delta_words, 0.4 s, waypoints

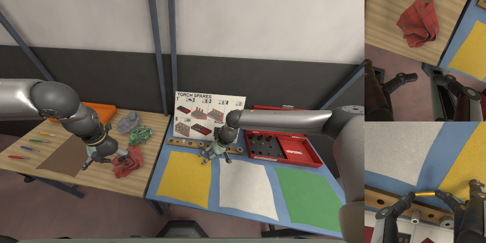R 197 650 367, -3 99 10, -95 0 -32, 40, tips 0 -30 145, 23 91 138, 0 28 147, -23 91 138. L -268 457 229, -1 100 0, 100 1 10, 28, tips 0 24 129, 23 -102 129, 0 -22 130, -23 -103 129. Base. Head 0 45. Camera 669, 0 71 70, 100 0 0

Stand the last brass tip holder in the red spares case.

R right 5 down 1 near 3 ccw 5 close 15t500503499i500500500m500493498r500499501 L right 0t500500500i500500500m500500500r500500500 B500500500
